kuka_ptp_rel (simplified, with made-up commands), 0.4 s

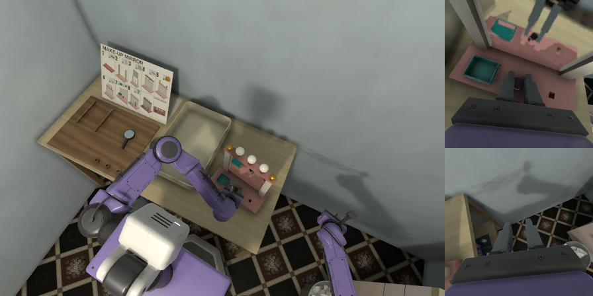R joints 84 89 81 115 -120 -51 -110, 553 -440 925, 70 -12 -71, -17 -98 -1, 30. L joints 97 -1 53 104 17 88 103, 472 -40 829, 71 3 -71, 5 -100 0, 23. Torso joints 749. Base. Camera 123 -106 1935, 41 19 -89, 50 -87 4

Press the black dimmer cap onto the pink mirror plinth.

L: PTP_REL {A1 0.02, A2 0.23, A3 -0.05, A4 0.25, A5 -0.25, A6 -0.07, A7 0.29}
L: GRIP(41.6)
